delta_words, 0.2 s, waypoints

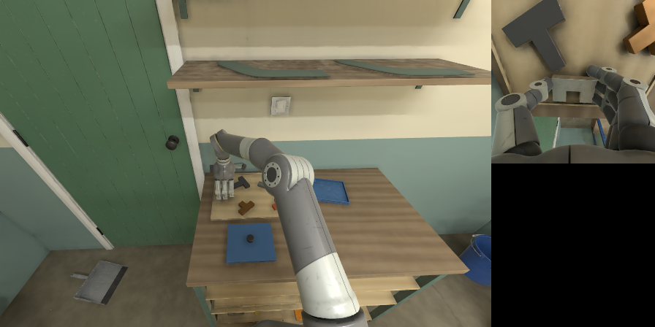R -99 705 675, 0 100 0, 4 0 -100, 77, tips 0 -49 176, 30 32 176, 0 51 178, -30 51 178. Base. Camera 736, 0 63 78, 100 0 0

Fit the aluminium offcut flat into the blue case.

R up 1 tipaway 0 close 15t500529494i500500500m500479498r500479498 B500500500
